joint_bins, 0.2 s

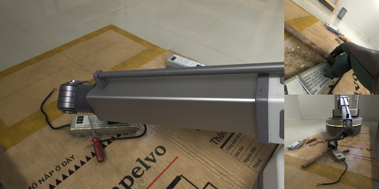R joints -20 70 317 -42 -91 127, 768 111 65, 8 -16 -98, -15 -98 15, 54, tips 18 18 122, 21 85 123, 3 88 126, -16 146 87, -37 119 84. Torso joints 10. Camera 325 434 655, 51 -53 -68, -72 -69 0

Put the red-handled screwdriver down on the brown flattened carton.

128 129 127 128 127 128 162 128 128 128 128 127 129 128 128 128 128 128 128 128 128 128 128
